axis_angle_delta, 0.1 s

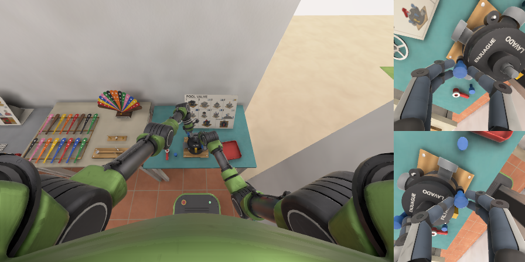R 491 -45 923, -3 -2 -100, -86 -50 4, 20, tips 0 -18 146, 12 19 147, -12 20 148. L 594 59 921, 4 2 -100, -88 -47 -4, 24, tips 0 24 145, 12 -17 147, -12 -17 147. Base. Head 0 60. Camera 101 0 1819, 50 0 -87, 0 -100 0

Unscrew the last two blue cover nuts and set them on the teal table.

right position: 0.1 0.0 0.0; gripper: 0.5; thumb: 0.0 0.6 -0.2; index: 0.0 -0.5 -0.2; middle: 0.0 -0.7 -0.2
left position: 0.0 0.0 0.0; gripper: 2.0; thumb: 0.0 0.0 0.0; index: 0.0 0.5 0.0; middle: 0.0 0.3 0.0
base: 0.0 0.0 0.0
head: -0.1 0.0
